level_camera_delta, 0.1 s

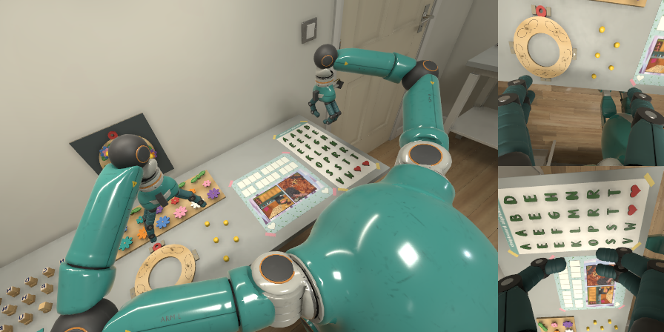R 198 527 752, 1 100 0, 51 -1 -86, 36, tips 0 -27 129, 12 26 131, -12 26 131. L -274 481 332, 1 100 0, 83 -1 56, 126, tips 0 75 145, 12 -74 147, -12 -74 147. Base. Camera 717, -12 69 71, 99 17 0

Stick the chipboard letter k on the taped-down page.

R485543497500505500501t500500500i500500500m500500500 L500501500 B500500500
